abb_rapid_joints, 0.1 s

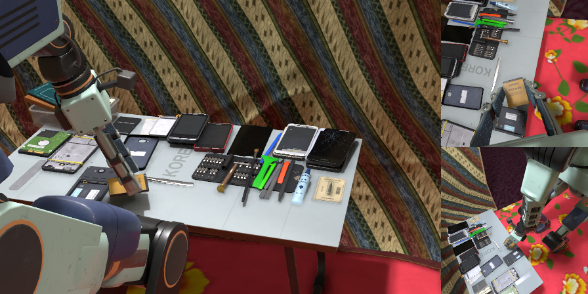R joints -21 80 -7 113 41 -22 -136, 394 -18 58, 19 -32 -93, -89 -46 -2, 52. Torso joints 163. Camera -516 -461 644, 84 26 -48, 28 -96 -2
MoveAbsJ [-21.3,80.4,-7.3,112.5,40.8,-21.8,-136.1], vmax, fine, tool0;
g_MoveTo 52.4;
Set_torso [162.7];

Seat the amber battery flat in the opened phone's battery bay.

MoveAbsJ [-21.7,80.6,-6.4,114.6,33.8,-26.8,-137.3], vmax, fine, tool0;
g_MoveTo 47.7;
